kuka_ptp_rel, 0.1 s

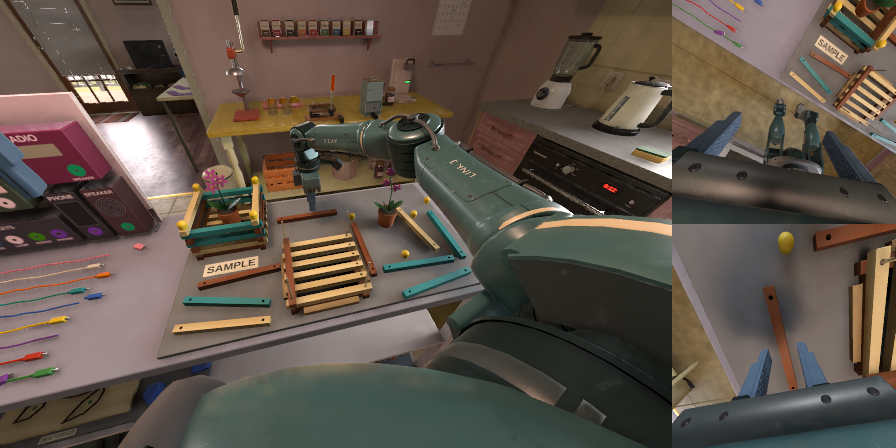R joints 91 25 -111 45 -75 77 125, 622 -271 78, 0 0 -100, -96 29 0, 36. L joints 144 36 -112 98 -47 98 -124, 385 161 405, 0 0 -100, 0 -100 0, 110. Torso joints 428. Base. Head -31 43. Camera 100 -43 511, 62 -38 -68, -52 -85 0

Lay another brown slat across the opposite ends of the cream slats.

R: GRIP(36.4)
